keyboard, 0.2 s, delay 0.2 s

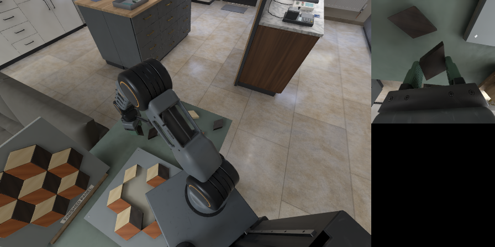R -261 680 446, 0 100 0, -13 0 -99, 51. Base. Camera 1600, 0 82 57, 100 0 0

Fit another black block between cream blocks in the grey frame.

> d10 s45 e4 x3
